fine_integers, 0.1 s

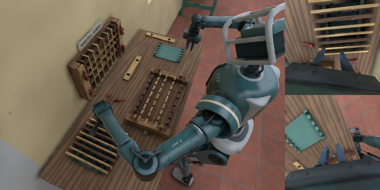R 420 -340 172, 0 0 -100, -100 1 0, 22. L 443 445 151, -1 0 -100, 100 -8 -1, 45. Base. Camera 59 678 1039, 35 -47 -81, -79 -61 1
42031,-33965,17195,22082,-22290,22,2227,44255,44461,15108,-23077,-21281,96,4453,0,0,0

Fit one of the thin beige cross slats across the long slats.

42034,-33976,17193,22078,-22289,19,2227,45067,47985,14508,-19151,-24897,-35,2252,-9,-26,4
